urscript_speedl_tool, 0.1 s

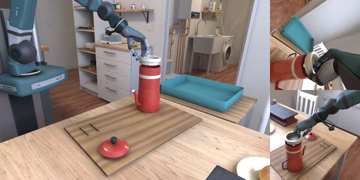R 24 149 815, 20 92 -34, 94 -9 32, 5, tips 15 36 124, 20 55 125, 4 56 125. Camera 1162, 1 35 94, 100 -2 0

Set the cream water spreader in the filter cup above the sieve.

speedl(in_tool([0.023, 0.003, 0.039, 0.00, 0.00, 0.00]), a=5)
rq_move(255)
set_thumb([0.000, 0.000, 0.000])
set_index([0.000, 0.000, 0.000])
set_middle([0.000, 0.000, 0.000])
